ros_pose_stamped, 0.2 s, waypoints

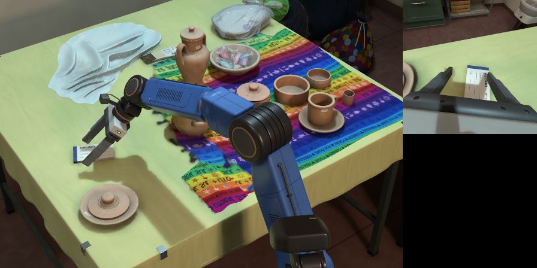R 1077 192 41, 30 62 -73, 90 -44 0, 102. Camera -402 765 1326, 65 -44 -62, -57 -82 -1
pose: {position: {x: 1.0767, y: 0.1918, z: 0.0413}, orientation: {x: -0.790, y: -0.489, z: -0.313, w: 0.196}}
gripper: {position: 0.1017}

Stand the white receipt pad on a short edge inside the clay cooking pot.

pose: {position: {x: 1.0762, y: 0.1389, z: 0.0353}, orientation: {x: -0.790, y: -0.488, z: -0.315, w: 0.195}}
